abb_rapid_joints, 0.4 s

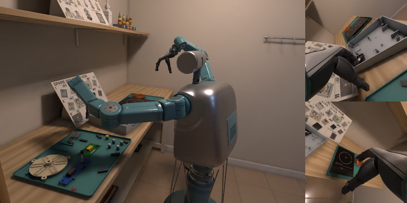R joints 154 36 -85 110 104 -98 75, 425 -121 330, 0 0 -100, 100 0 0, 96, tips 15 -12 123, 21 106 124, 4 106 125. L joints 95 60 -61 72 110 -87 -55, 570 376 103, 1 0 -100, -38 93 -1, 64, tips 14 8 124, 21 -71 126, 4 -71 125. Torso joints 191. Base. Camera -285 965 529, 56 -77 -32, -80 -60 6
T_ROB_R: MoveAbsJ [153.6,36.0,-85.0,109.7,104.2,-98.1,75.2], vmax, fine, tool0;
T_ROB_R: g_MoveTo 96.0;
T_ROB_R: Set_thumb [15.0,-12.0,123.1];
T_ROB_R: Set_index [21.2,105.6,124.3];
T_ROB_R: Set_middle [4.0,106.3,125.3];
T_ROB_L: MoveAbsJ [94.6,60.3,-60.9,71.7,110.0,-87.5,-55.0], vmax, fine, tool0;
T_ROB_L: g_MoveTo 64.3;
T_ROB_L: Set_thumb [13.6,7.9,124.2];
T_ROB_L: Set_index [21.1,-71.3,125.8];
T_ROB_L: Set_middle [3.7,-71.4,125.5];
Set_torso [191.2];
Set_base [0.0,0.0,0.0];

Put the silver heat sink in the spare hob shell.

T_ROB_R: MoveAbsJ [153.5,36.0,-85.1,109.9,104.1,-98.0,75.3], vmax, fine, tool0;
T_ROB_L: MoveAbsJ [89.3,70.9,-58.0,67.0,110.0,-85.7,-57.6], vmax, fine, tool0;
T_ROB_L: Set_thumb [13.1,7.6,123.9];
T_ROB_L: Set_middle [3.7,-71.0,125.6];
Set_base [-0.1,0.1,0.0];
